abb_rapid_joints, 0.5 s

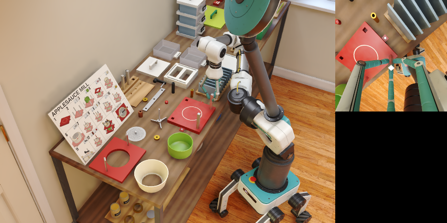R joints 99 137 -30 139 -44 107 60, 221 -341 877, 0 2 -100, -72 69 1, 15, tips 0 -13 199, 11 7 199, -14 8 200. Torso joints 51. Base. Camera 1173 737 2119, -39 -61 -69, -85 53 0
MoveAbsJ [99.3,136.9,-30.4,138.6,-43.5,106.7,60.3], vmax, fine, tool0;
g_MoveTo 15.3;
Set_thumb [0.0,-13.3,199.5];
Set_index [11.3,6.9,199.5];
Set_middle [-13.7,7.7,199.8];
Set_torso [51.4];
Set_base [0.0,0.0,0.0];

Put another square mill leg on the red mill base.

g_MoveTo 29.5;
Set_thumb [0.0,-20.9,199.5];
Set_index [18.0,10.2,199.5];
Set_middle [-18.7,10.7,199.8];
Set_base [0.0,-0.1,0.0];
